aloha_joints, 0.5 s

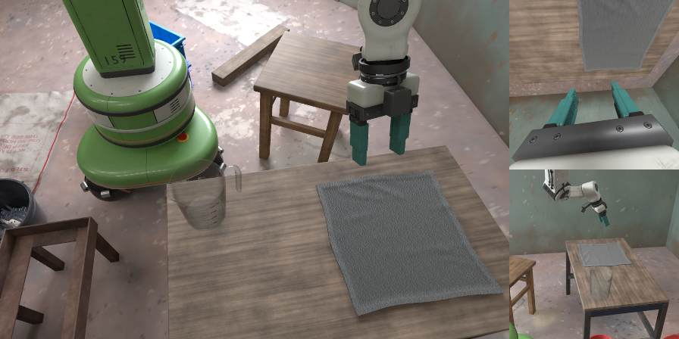R joints 85 -44 -124 46 -58 -62 56, 637 541 294, 43 7 -90, -16 99 0, 62. Torso joints 519. Camera 934 279 723, -56 9 -82, 17 99 0
[1.480, -0.774, -2.166, 0.811, -1.010, -1.083, 0.975, 0.66, 0.519]

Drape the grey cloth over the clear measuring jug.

[1.582, -0.843, -2.151, 0.604, -1.200, -0.942, 1.073, 0.63, 0.518]
